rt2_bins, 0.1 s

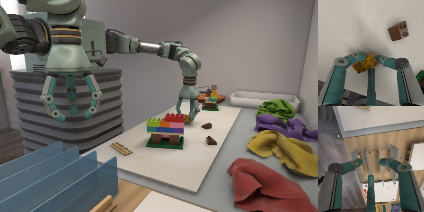R 381 -299 191, 0 0 -100, 79 -61 0, 47, tips 0 -32 147, 28 16 147, -27 16 146. L 466 252 44, 0 0 -100, 88 -48 0, 29, tips 0 21 145, 22 -11 146, -20 -10 146. Base. Camera 758 -608 317, -45 86 -24, 89 46 0

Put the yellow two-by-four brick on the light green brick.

0 128 128 128 128 128 128 170 128 128 128 128 128 128 128 128 128 126 118 135 128 128 105 229 128 128 128 128 128 128 128 128 128 128 128 128
